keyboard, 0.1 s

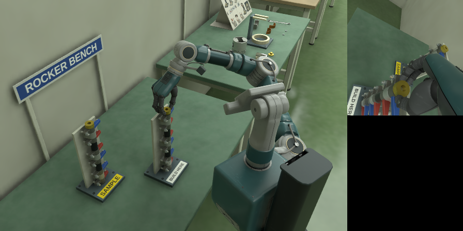R -28 748 970, 0 100 -1, -74 0 -67, 24, tips 15 27 124, 24 67 125, 6 66 125, -10 40 62, -20 39 55. Base. Camera 1825, 0 63 78, 100 0 0

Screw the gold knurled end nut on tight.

> e12 x15 middle 0 -1 -1 ring 0 0 -2 little -1 0 -2
